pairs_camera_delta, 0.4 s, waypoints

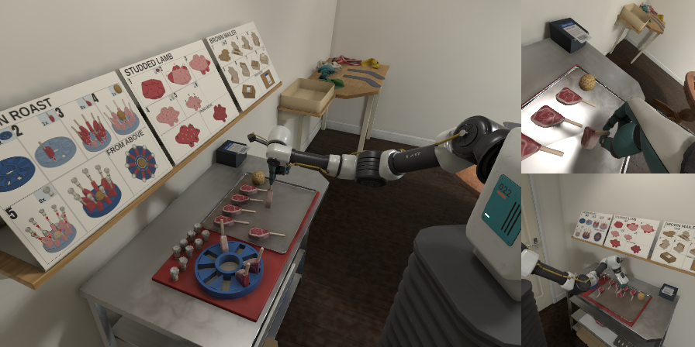R 46 26 1321, -18 91 37, 32 -30 90, 0, tips 15 36 124, 16 57 125, 7 45 65, -10 42 58, -22 41 52. Base. Camera 884, 3 -84 -54

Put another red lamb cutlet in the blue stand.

position x=-4 y=-20 z=-42 rotation rx=-5.7 ry=-0.9 rz=-21.9 grip=+1 thumb thumb_x=+1 thumb_y=+5 thumb_z=-1 index index_x=+1 index_y=-4 index_z=-1 middle middle_x=+0 middle_y=+0 middle_z=+1 ring ring_x=+0 ring_y=+0 ring_z=+1 little little_x=+0 little_y=+0 little_z=+1 | base forward=+0 left=+0 turn_left=+0.0
